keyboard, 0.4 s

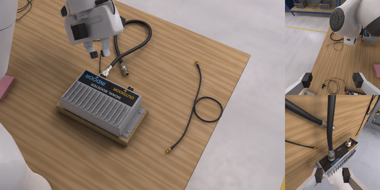R -97 665 580, 25 69 -68, 66 -63 -40, 38. L -325 469 822, 74 66 -12, -24 9 -97, 80. Camera 1553, 2 83 56, 100 -2 0

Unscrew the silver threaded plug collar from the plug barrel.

R> a3 f3 w3 k1 q1 x3
